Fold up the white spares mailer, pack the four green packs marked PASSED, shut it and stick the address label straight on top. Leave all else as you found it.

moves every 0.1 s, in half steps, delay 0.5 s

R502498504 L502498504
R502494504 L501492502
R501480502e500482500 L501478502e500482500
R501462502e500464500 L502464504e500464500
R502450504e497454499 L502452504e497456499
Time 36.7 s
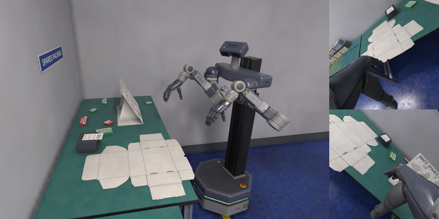C522 R521629612500600500407500464096t515488623i521606624m504606625r487607622l472604602e600630625 L581639543500600500593500536096t515512623i521394624m504394625r487393622l472396602e667632532

R502450504e497454499 L502450504e497456497
R501458502e498460501 L501456502e497460499
R501464502e500464500 L501462502e501464502
R502470504e503468501 L502470504e503468503
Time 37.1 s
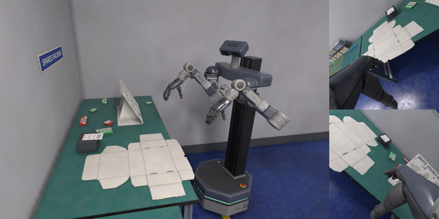C522 R521626611500600500407500464096t515488623i521606624m504606625r487607622l472604602e600628625 L581636543500600500593500536096t515512623i521394624m504394625r487393622l472396602e667630532

R502484504e503482501 L502484504e503482503
hold
hold
hold
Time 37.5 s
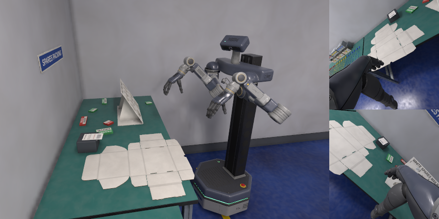C522 R521616611500600500407500464096t515488623i521606624m504606625r487607622l472604602e599619625 L581626543500600500593500536096t515512623i521394624m504394625r487393622l472396602e666620532

hold
L502496504
B501503499
B502508497
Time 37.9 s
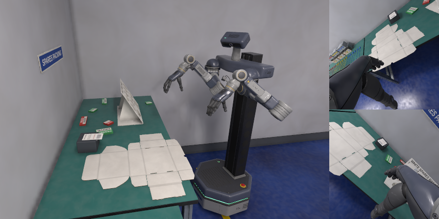C522 R521613612500600500407500464096t515488623i521606624m504606625r487607622l472604602e600614625 L582623543500600500593500536096t515512623i521394624m504394625r487393622l472396602e667616532

B503514494
B504521491
B506527488
B507532486
B508537484
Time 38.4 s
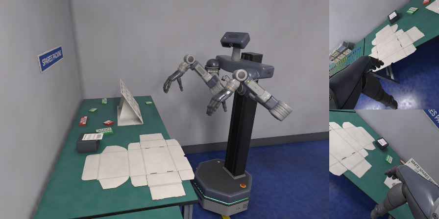C522 R521613612500600500407500464096t515488623i521606624m504606625r487607622l472604602e600614625 L581623543500600500593500536096t515512623i521394624m504394625r487393622l472396602e667616532

B510543482
B511547480
B511551479
B512554477
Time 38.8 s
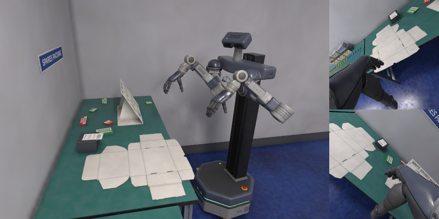C522 R521613606500600500406500466096t515488623i521606624m504606625r487607622l472604602e600614617 L580623536500600500594500534096t515512623i521394624m504394625r487393622l472396602e665616523

B513557476
B514559475
B515561474
B515562473
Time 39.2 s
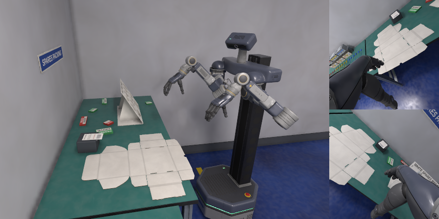C522 R521613594500600500404500471096t515488623i521606624m504606625r487607622l472604602e601614601 L576623521500600500596500529096t515512623i521394624m504394625r487393622l472396602e660616503

R501498502 B514563473
B514563473
B514562474
B514560474
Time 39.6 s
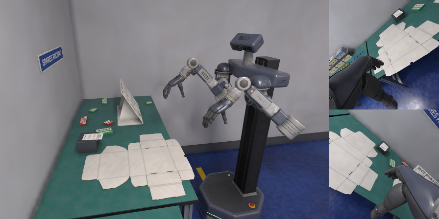C522 R521613577500600500402500478096t515488623i521606624m504606625r487607622l472604602e600614579 L570623500500600500598500522096t515512623i521394624m504394625r487393622l472396602e652616477

B514558475
B513555476
B512552478
B511549479
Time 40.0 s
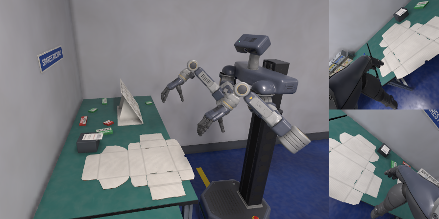C522 R518613559500600500401500487096t515488623i521606624m504606625r487607622l472604602e597614554 L560623479500600500599500513096t515512623i521394624m504394625r487393622l472396602e641616448

B510545481
B509540483
B508534485
B507529488
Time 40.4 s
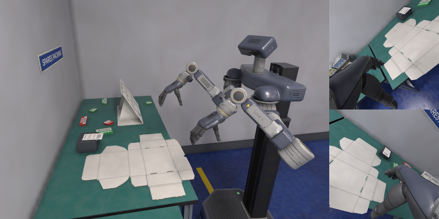C522 R514613543500600500400500494096t515488623i521606624m504606625r487607622l472604602e593614532 L550623459500600500600500506096t515512623i521394624m504394625r487393622l472396602e628616423

B505523490
B504517492
B502511495
B501506498
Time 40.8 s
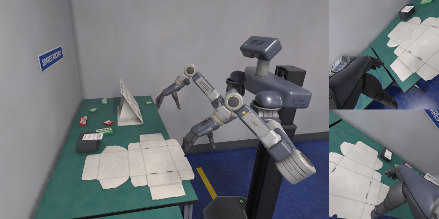C522 R510613530500600500400500500096t515488623i521606624m504606625r487607622l472604602e588614515 L541623444500600500600500500096t515512623i521394624m504394625r487393622l472396602e617616403

hold
hold
hold
hold
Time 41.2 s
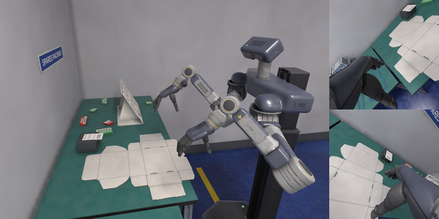C522 R508613524500600500400500503096t515488623i521606624m504606625r487607622l472604602e585614506 L536623438500600500600500497096t515512623i521394624m504394625r487393622l472396602e610616394

hold
hold
R498494505499500503500
R490484507499500507500e486504508
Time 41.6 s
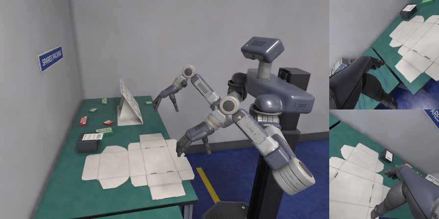C522 R508613523500600500400500504096t515488623i521606624m504606625r487607622l472604602e585614504 L536623436500600500600500496096t515512623i521394624m504394625r487393622l472396602e609616392

R480472509499500512500e477504513
R471462513497500517500e469506518
R464450516497500523500e458512528
R460442518499500527500e450512536
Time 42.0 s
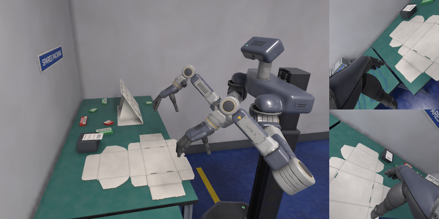C522 R508613523500600500400500504096t515488623i521606624m504606625r487607622l472604602e585614504 L535623436500600500600500496096t515512623i521394624m504394625r487393622l472396602e610616392

R457436517500498529500e446512542
R455432518501496530500e443512550
R455432518503494531500e439514560
R456434515505492531500e439516569
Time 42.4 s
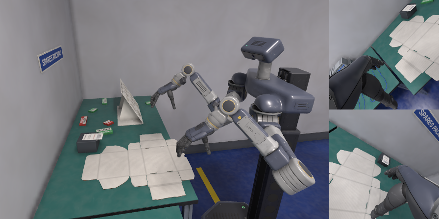C522 R503607524492600499400492504096t515488623i521606624m504606625r487607622l472604602e580615507 L535623436500600500600500496096t515512623i521394624m504394625r487393622l472396602e610616392

R459444512508490527500e439516580
R462458508511488524500e444520589
R463478506513486518500e449518596
R463500506514484511500e456520603
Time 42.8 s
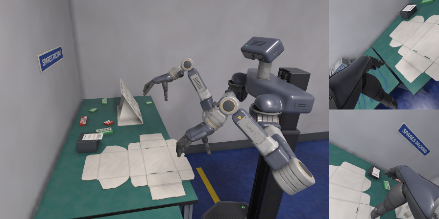C522 R492594528471596499404471502096t515488623i521606624m504606625r487607622l472604602e569617516 L535623436500600500600500496096t515512623i521394624m504394625r487393622l472396602e610616392

R462522508515484504500e462514611
R463546515514486498500e473516615
R467570524513486490500e484516615
R471592533510488482500e494516613
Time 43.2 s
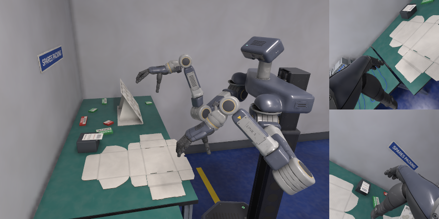C522 R481581530452588503412452493096t515488623i521606624m504606625r487607622l472604602e555620533 L535623436500600500600500496096t515512623i521394624m504394625r487393622l472396602e610616392

R478606543506492475500e503512613
R484616553505494472500e511510607
R495620562501498469500e518508599
R504620566496502467500e523508590
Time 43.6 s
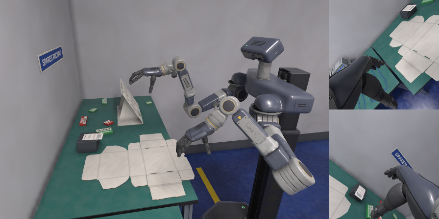C522 R472585531448585508416451477096t515488623i521606624m504606625r487607622l472604602e547623557 L535623436500600500600500496096t515512623i521394624m504394625r487393622l472396602e610616392

R511616568494504468500e528508582
R517608567492506468500e528504573
R522594564491506471500e529502564
R526582558492508473500e527502551
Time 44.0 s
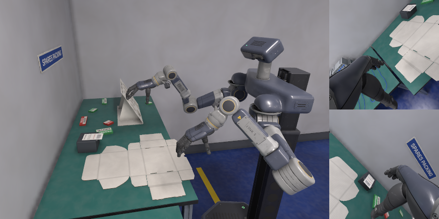C522 R467609540463592511411468469096t515488623i521606624m504606625r487607622l472604602e547626581 L535623436500600500600500496096t515512623i521394624m504394625r487393622l472396602e610616392

R527568549492508477500e524502539
R523554540494508483500e521502532
R518540529494506487500e514500522
R512524517496504491500e508500512
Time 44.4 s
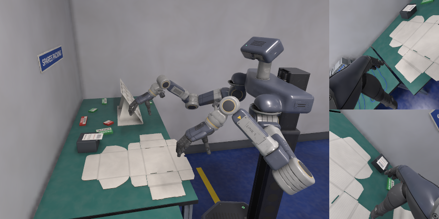C522 R470635554487599509405490472096t515488623i521606624m504606625r487607622l472604602e553628599 L535623436500600500600500496096t515512623i521394624m504394625r487393622l472396602e610616392

R508508507e505500506
R503500503
hold
hold
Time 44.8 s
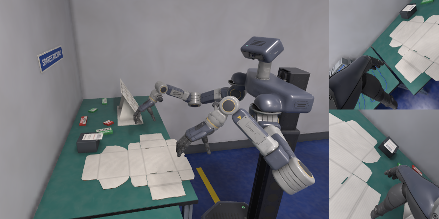C522 R475651565505600504403505478096t515488623i521606624m504606625r487607622l472604602e559628609 L535623436500600500600500496096t515512623i521394624m504394625r487393622l472396602e610616392

hold
hold
hold
R505498502
